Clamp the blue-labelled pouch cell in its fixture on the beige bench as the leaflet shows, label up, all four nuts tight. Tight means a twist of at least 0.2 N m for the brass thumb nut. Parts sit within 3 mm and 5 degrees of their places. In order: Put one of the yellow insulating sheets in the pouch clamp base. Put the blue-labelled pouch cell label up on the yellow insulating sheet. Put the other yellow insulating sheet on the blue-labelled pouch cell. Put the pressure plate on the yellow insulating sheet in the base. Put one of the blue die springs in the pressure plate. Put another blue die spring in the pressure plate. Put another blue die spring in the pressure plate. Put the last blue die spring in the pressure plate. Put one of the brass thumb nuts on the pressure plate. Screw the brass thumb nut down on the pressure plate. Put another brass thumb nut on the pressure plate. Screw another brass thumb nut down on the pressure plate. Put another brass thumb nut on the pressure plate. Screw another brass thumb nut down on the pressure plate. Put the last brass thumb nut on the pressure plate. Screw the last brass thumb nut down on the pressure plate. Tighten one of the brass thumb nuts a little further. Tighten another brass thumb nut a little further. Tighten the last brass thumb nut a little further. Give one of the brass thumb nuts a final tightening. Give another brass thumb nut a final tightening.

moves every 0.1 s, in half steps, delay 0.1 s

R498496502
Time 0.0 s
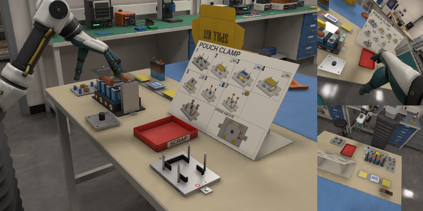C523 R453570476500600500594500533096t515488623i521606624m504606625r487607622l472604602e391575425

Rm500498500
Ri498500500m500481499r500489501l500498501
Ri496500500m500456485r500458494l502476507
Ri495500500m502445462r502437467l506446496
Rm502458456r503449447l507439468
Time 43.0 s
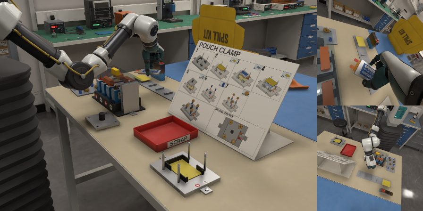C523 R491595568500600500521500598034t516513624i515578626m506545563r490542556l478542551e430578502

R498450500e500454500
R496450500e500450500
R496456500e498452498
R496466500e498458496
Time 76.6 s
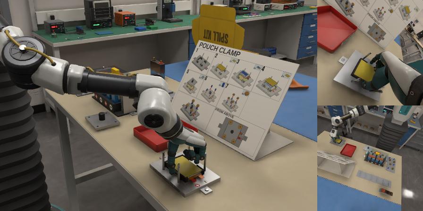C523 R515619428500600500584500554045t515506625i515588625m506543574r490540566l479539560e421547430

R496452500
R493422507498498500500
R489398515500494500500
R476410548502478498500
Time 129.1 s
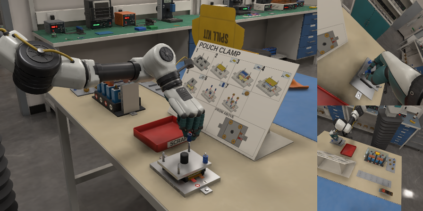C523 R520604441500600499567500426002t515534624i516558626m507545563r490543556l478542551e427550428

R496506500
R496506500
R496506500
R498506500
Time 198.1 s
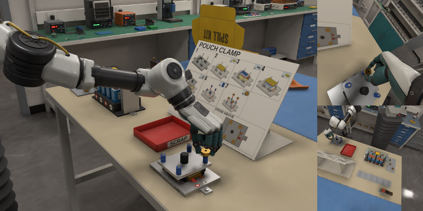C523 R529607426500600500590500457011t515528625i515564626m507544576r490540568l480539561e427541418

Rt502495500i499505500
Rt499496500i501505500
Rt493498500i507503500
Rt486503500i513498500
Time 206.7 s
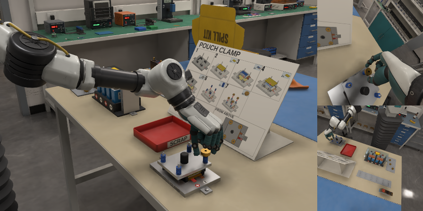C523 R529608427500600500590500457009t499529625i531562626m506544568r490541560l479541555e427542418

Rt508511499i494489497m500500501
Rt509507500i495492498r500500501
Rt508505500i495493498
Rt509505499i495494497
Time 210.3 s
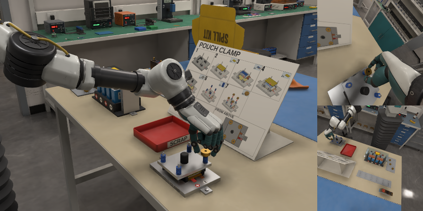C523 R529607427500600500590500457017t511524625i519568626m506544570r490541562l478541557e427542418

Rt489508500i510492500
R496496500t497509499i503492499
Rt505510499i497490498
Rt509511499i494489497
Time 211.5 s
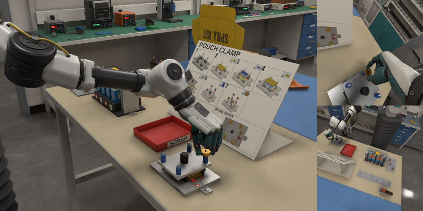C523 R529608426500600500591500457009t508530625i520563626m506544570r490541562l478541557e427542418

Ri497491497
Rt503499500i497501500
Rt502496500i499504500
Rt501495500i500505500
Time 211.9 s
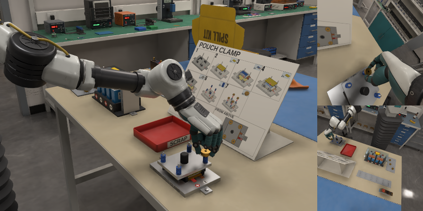C523 R529608426500600500590500457012t514527625i515565626m506544570r490541562l478541557e427542418

Rt497497500i504503500
Rt490501500i509500500
Rt485505500i513495500
Rt486508500i512493500
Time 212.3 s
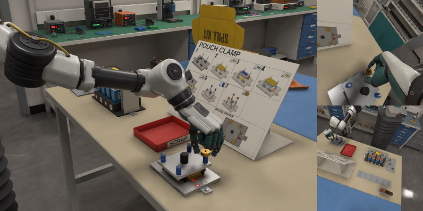C523 R529608427500600500590500457016t508525625i522568626m506544570r490541562l478541557e427542418

Rt494508499i506492499
Rt502510499i499491498
Rt508511499i495489498
Rt510507500i495492498
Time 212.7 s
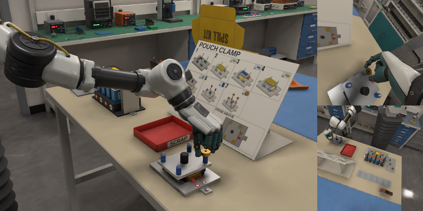C523 R529608426500600500590500457002t500534624i530558625m506544570r490541562l478541557e427542418

Rt509505500i495493498
Ri495494498
Rt509505499i494494497
Rt510506498i494494497
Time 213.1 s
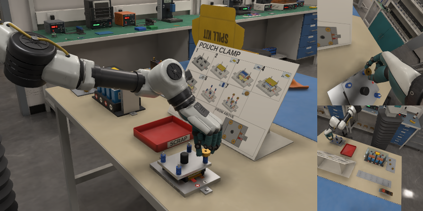C523 R529608426500600500591500457003t503533625i527559626m506544570r490541562l478541557e427542418

Rt511506498i494493497
Rt511507497i494492497
Rt510508497i494492497
Rt509509497
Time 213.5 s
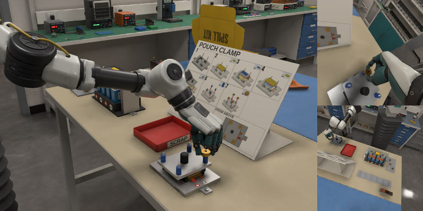C523 R529608426500600500590500457009t510529625i520563626m506544570r490541562l478541557e427542418

Rt504500500i496501500
Rt502498500i498503500
Rt501495500i499505500
Rt499496500i502503500
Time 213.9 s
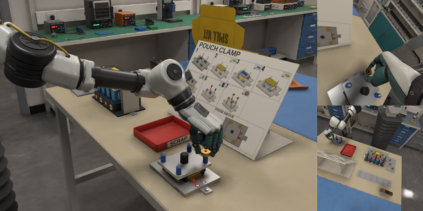C523 R529608427500600500591500457013t514527624i515566626m506544570r490541562l478541557e427542418

Rt493499500i508501500
Rt487504500i512497500
Rt486507500i514493500
Rt491508500i509492500
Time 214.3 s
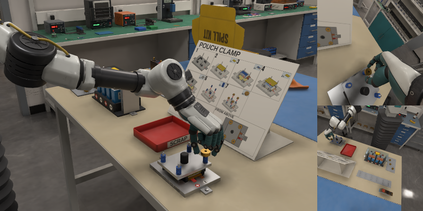C523 R529608426500600500590500457014t505526625i525566626m506544570r490541562l478541557e427542418

Rt499509500i502492499
Rt505510500i495490498
Rt508510499i493490497
Rt509506500i495493498
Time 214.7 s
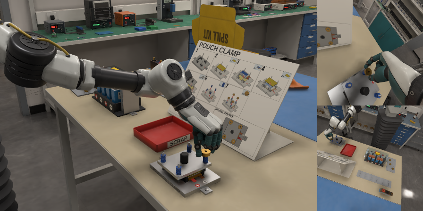C523 R529608427500600500590500457001t501534625i529558626m506544570r490541562l478541557e427542418

hold
Rt509505499i495494497
Rt510505498i494494497
Rt511506498i493494497
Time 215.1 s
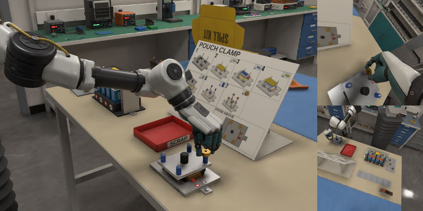C523 R529608427500600500590500457005t504532625i525561626m506544570r490541562l478541557e427542418

Rt512507498i494493497
Rt511508498i494492497
Rt509509497i495491497
Rt508510497
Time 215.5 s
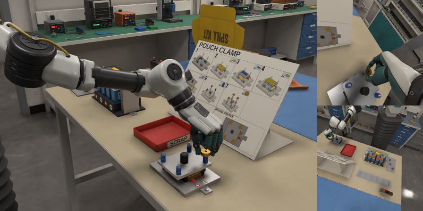C523 R529608426500600500590500457010t513529625i517564626m506544570r490541562l478541557e427542418

Rt502499500i498501500
Rt501496500i500504500
Rt500496500i501505500
Rt495497500i505503500
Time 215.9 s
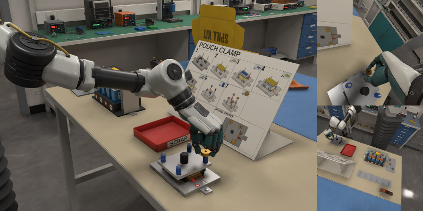C523 R529608427500600500590500457015t515525625i516567626m506544570r490541562l478541557e427542418

Rt489501500i510499500
Rt485506500i513494500
Rt487508500i511493500
Rt496509499i505492499
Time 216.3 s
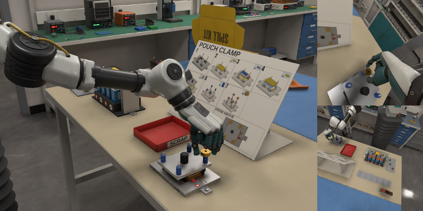C523 R529608426500600500590500457010t500528625i529563626m506544570r490541562l478541557e427542418

Rt504510499i498491498
Rt508511499i494489498
Rt509506500
Ri495493498
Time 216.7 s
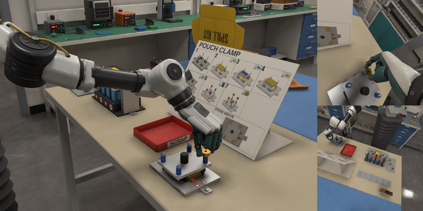C523 R529608426500600500590500457001t501535624i529558626m506544570r490541562l478541557e427542418

Rt509505499
Rt510505499i495494497
Rt511505498i494494497
Rt512506498i493494497
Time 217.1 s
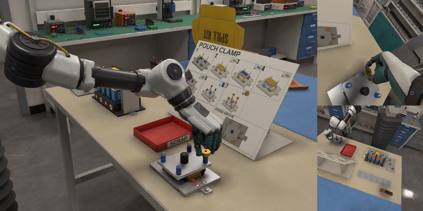C523 R529608426500600500590500457006t504531624i525561626m506544570r490541562l478541557e427542418

Rt512507498i493493497
Rt510508498i494492497
Rt508510497
Rt503499500i497500500
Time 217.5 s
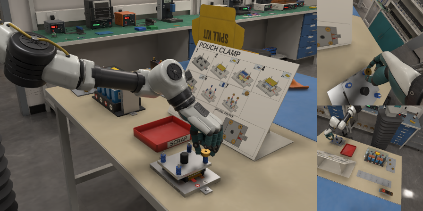C523 R529608426500600500590500457010t513529625i516564626m506544570r490541562l478541557e427542418

Rt502497500i499503500
Rt501495500i499504500
Rt498497500i503503500
Rt491500500i508501500
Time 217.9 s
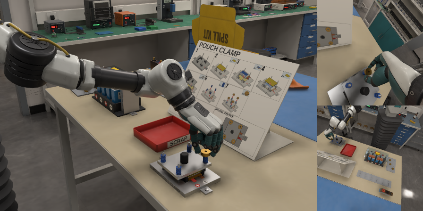C523 R529608427500600500590500457016t515524625i516567626m506544570r490541562l478541557e427542418

Rt486504500i513496500
Rt486507500i513493500
Rt492508500i507492500
Rt500509500i500491499
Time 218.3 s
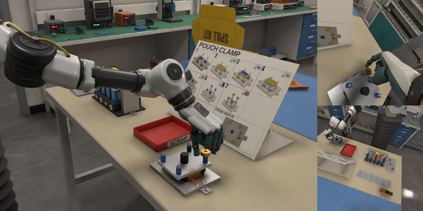C523 R529608426500600500590500457008t499530625i531562626m506544570r490541562l478541557e427542418

Rt507511499i495490498
Rt509510498i494490497
Rt509506499i495493498
Rt509505499
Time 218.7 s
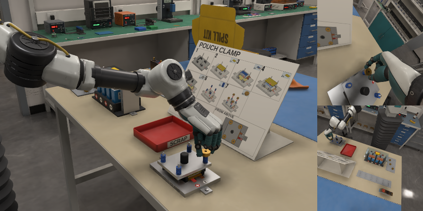C523 R529608426500600500590500457002t502534624i528558626m506544570r490541562l478541557e427542418

Rt509505499i495494497
Rt510505499i494494497
Rt511506499i493494497
Rt511507498i493493497
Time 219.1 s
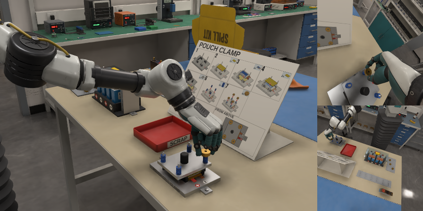C523 R529608426500600500590500457007t505531625i523562626m506544570r490541562l478541557e427542418

Rt511508497i494492497
Rt510509497i496491497
Rt508510497i498490497
Rt502498500i498502500
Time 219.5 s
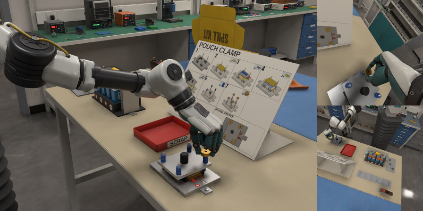C523 R529608426500600500590500457010t514528625i516564626m506544570r490541562l478541557e427542418

Rt501495500i499505500
Rt499496500i501504500
Rt494498500i506502500
Rt488503500i512498500
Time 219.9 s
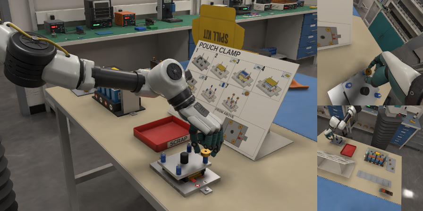C523 R529608427500600500591500457016t514524625i516568626m506544570r490541562l478541557e427542418

Rt485506500i514494500
Rt489508500i510492500
Rt497509499i503492499
Rt505510499i496490498
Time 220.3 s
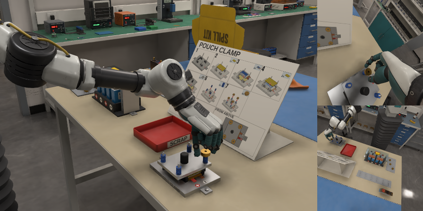C523 R529608426500600500590500457005t499532625i531560626m506544570r490541562l478541557e427542418

Rt509511499i494490497
Rt509506500i495493498
Rt509505500
Rt509505499i495493498
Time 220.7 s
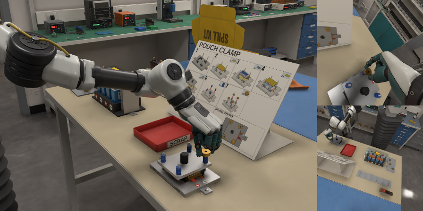C523 R529608426500600500590500457002t502534625i528559626m506544570r490541562l478541557e427542418

Rt510505499i494494498
Rt510505498i493494497
Rt511506498i493493497
Rt511508498i494492497
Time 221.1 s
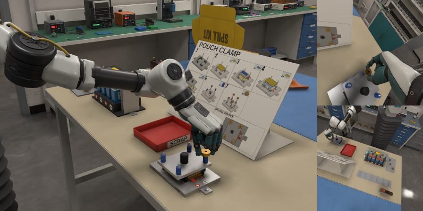C523 R529608426500600500590500457008t507530624i522562626m506544570r490541562l478541557e427542418

Rt511509498i495491497
hold
Rt504499500i498501500
Rt501496500i499504500
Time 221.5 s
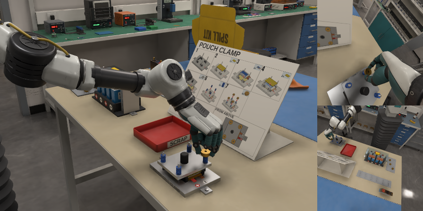C523 R529608426500600500590500457011t514528625i515564626m506544570r490541562l478541557e427542418

Rt501495500i500504500
Rt497497499i504503499
Rt490501500i509500500
Rt485505500i513495500
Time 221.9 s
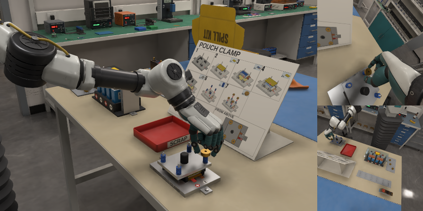C523 R529608427500600500590500457017t511524625i520568626m506544570r490541562l478541557e427542418

Rt486508500i512493500
R496496500t494508499i506492499
Rt502510499i499491499
Rt508511499i495490498
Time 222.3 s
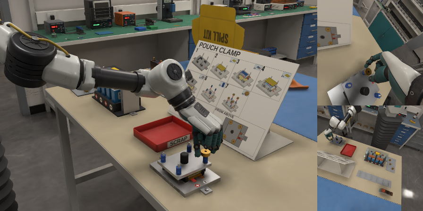C523 R529608426500600500590500457003t500533624i530559625m506544570r490541562l478541557e427542418

Rt510507500i495492498
Ri495493498
Rt509505500
Rt509505499i494494498
Rt510505498i494494497
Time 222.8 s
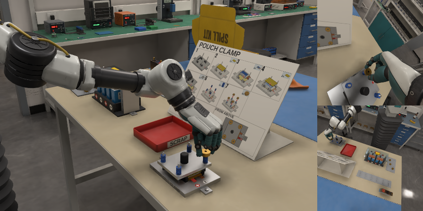C523 R529608426500600500590500457003t503533625i527559626m506544570r490541562l478541557e427542418

Rt511506498i493494497
Rt512507498i494493497
Rt511508498i495492497
Rt510509497i496491497
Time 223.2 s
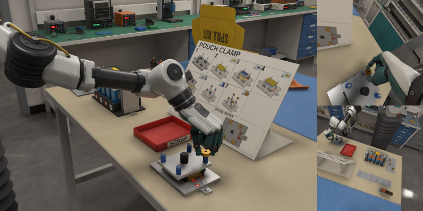C523 R529608426500600500590500457009t509529625i519563626m506544570r490541562l478541557e427542418

Rt505500500i497500500
Rt502498500i498503500
Rt501496500i499505500
Rt499497500i502503500
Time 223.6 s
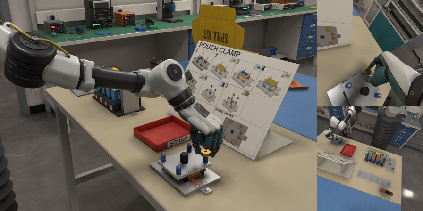C523 R529608426500600500591500457013t514527625i515566626m506544570r490541562l478541557e427542418

Rt493499500i507501500
Rt487503500i512497500
Rt486507500i514493500
Rt491508499i509492499
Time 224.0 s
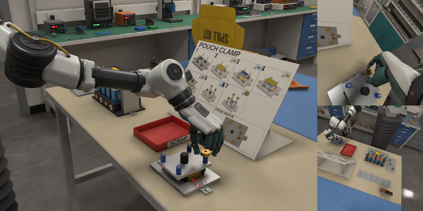C523 R529608427500600500590500457015t508525625i522567626m506544570r490541562l478541557e427542418

Rt499509500i502492499
Rt506510499i496490498
Rt508510499i494490498
Rt509506499i495493498
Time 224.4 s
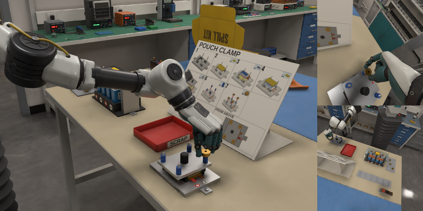C523 R529608426500600500590500457001t501534625i530558626m506544570r490541562l478541557e427542418

Ri495494498
Rt509505499i495494497
Rt510505499i494494497
Rt511506498i494494497
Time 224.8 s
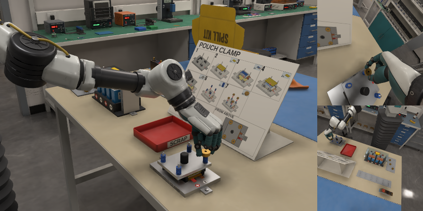C523 R529608426500600500590500457003t503533624i527559626m506544570r490541562l478541557e427542418

Rt511507498i493493497
Rt511508497i494493497
Rt511509497i495491497
Ri497491497
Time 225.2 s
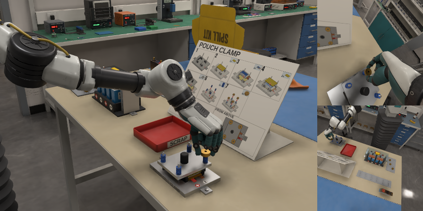C523 R529608426500600500590500457010t511528624i518563626m506544570r490541562l478541557e427542418

Rt503499500i497501500
Rt501496500i499505500
Rt500496500
Rt495498500i505503500
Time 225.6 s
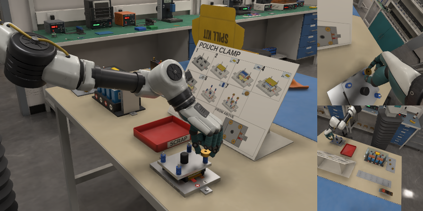C523 R529608426500600500591500457014t515526624i515566626m506544570r490541562l478541557e427542418

Rt489502500i511499500
Rt485506500i514494500
Rt488507500i512493500
R494496500t495508500i504492500
